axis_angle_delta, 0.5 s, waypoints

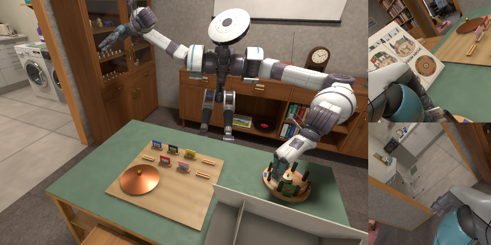R 490 -608 462, 86 -35 -37, -49 -78 -40, 119, tips 21 -14 152, 30 130 154, 6 130 155. L 888 242 88, 8 -8 -99, -72 69 -11, 0, tips 22 -47 153, 25 -65 155, 9 -56 78. Base. Camera 1464 -16 648, -83 -16 -53, -19 98 0

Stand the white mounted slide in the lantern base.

right position: 0.0 0.0 0.0
left position: 0.0 0.0 -2.2; rotation: -0.52 0.13 0.84 0.6; thumb: 0.2 -0.9 -0.2; index: 0.1 0.9 -0.3; middle: 0.0 0.0 0.0
base: 0.0 0.0 0.0
